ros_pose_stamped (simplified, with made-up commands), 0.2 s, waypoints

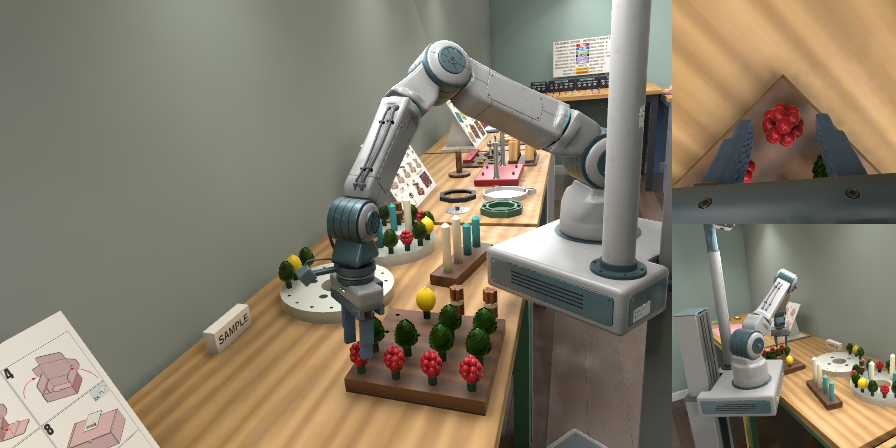R 121 585 86, 1 9 -100, 100 -10 0, 51. Base. Camera -549 968 559, 83 -46 -31, -52 -85 -12
pose: {position: {x: 0.1211, y: 0.5851, z: 0.0857}, orientation: {x: -0.741, y: -0.670, z: -0.032, w: 0.031}}
gripper: {position: 0.0508}
base: {forward: 0.0000, left: 0.0000, turn_left: 0.000}

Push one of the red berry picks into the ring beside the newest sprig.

pose: {position: {x: 0.1211, y: 0.5854, z: 0.0644}, orientation: {x: -0.740, y: -0.671, z: -0.033, w: 0.031}}
base: {forward: -0.0001, left: 0.0000, turn_left: 0.000}
